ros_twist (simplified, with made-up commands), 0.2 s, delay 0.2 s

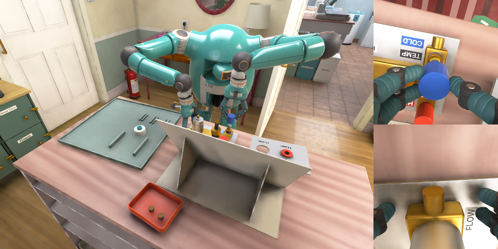R 448 -76 874, 0 16 -99, -98 18 2, 87, tips 0 -53 145, 12 51 146, -12 51 147. L 428 97 970, 0 0 -100, 5 100 0, 25, tips 0 21 145, 12 -20 146, -12 -21 146. Base. Camera 1174 78 1460, -78 -19 -60, -24 97 1

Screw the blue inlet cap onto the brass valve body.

right_twist: {linear: {x: 0.000, y: 0.000, z: 0.000}, angular: {x: 0.00, y: 0.00, z: 0.00}}
right_gripper: {position: 0.072}
right_thumb: {thumb_x: 0.000, thumb_y: 0.000, thumb_z: 0.000}
right_index: {index_x: 0.000, index_y: 0.000, index_z: 0.000}
right_middle: {middle_x: 0.000, middle_y: 0.000, middle_z: 0.000}
left_twist: {linear: {x: 0.000, y: 0.001, z: -0.008}, angular: {x: 0.00, y: 0.00, z: 0.00}}
left_gripper: {position: 0.010}
left_thumb: {thumb_x: 0.000, thumb_y: 0.000, thumb_z: 0.000}
left_index: {index_x: 0.000, index_y: 0.000, index_z: 0.000}
left_middle: {middle_x: 0.000, middle_y: 0.000, middle_z: 0.000}
cmd_vel: {linear: {x: 0.000, y: 0.000}, angular: {z: 0.00}}
